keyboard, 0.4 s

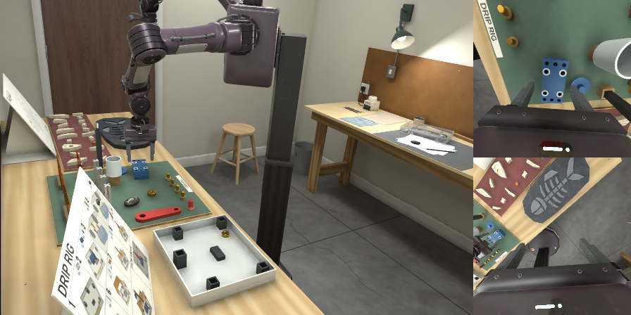R -363 262 1705, 0 100 0, 12 0 99, 110. L -316 581 1308, 0 100 0, -95 0 -32, 72. Base. Camera 655, 3 39 92, 100 -8 0

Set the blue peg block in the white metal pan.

L> a2 f4 s1
